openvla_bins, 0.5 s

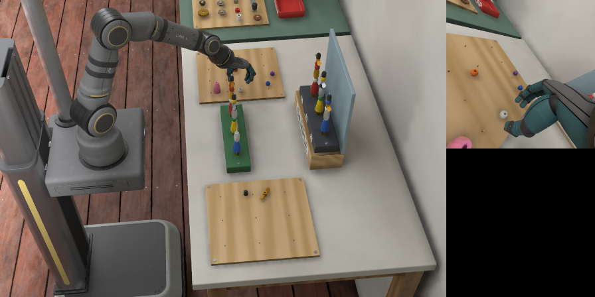R 54 -217 1860, 2 67 74, 95 -26 20, 36, tips 13 15 105, 20 64 105, 5 64 105. Base. Camera 1286, -3 -67 -74

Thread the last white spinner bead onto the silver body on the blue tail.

129 130 128 128 128 128 115 128 128 128 128 128 128 128 128 128 128 128 128
